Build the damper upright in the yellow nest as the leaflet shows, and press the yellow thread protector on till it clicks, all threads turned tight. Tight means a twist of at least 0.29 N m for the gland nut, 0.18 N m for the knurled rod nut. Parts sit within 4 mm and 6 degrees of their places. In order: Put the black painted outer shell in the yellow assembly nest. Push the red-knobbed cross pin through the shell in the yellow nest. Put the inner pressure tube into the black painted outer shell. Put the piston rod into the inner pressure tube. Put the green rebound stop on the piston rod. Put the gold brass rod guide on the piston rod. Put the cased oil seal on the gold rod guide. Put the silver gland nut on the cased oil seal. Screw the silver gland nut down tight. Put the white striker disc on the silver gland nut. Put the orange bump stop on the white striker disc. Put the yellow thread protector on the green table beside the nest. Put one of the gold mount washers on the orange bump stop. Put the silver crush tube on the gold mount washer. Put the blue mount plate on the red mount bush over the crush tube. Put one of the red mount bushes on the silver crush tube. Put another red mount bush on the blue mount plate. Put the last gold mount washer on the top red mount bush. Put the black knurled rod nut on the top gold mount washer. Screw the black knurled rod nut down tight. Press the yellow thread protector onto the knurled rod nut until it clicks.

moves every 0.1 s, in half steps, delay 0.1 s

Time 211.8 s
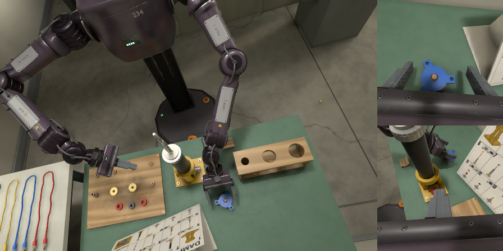C564 R410693299574567488483501401000e311623363 L487746269512564424401501485096e510663382

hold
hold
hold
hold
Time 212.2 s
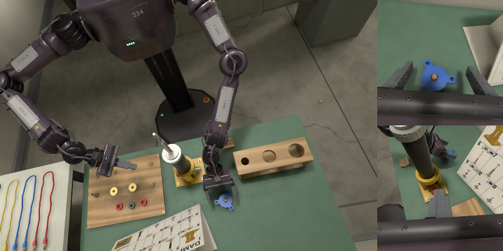C564 R410693299574567488483501401000e311623363 L488746269512564424401501485096e510663382

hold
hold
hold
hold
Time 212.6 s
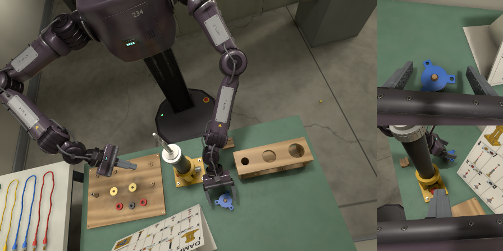C564 R410693299574567488483501401000e311623363 L488746269512564424401501485096e510663382

hold
R498512522501506504540 L504472509
R494530544504510509540 L506444514
R490544564504514514540 L510418517
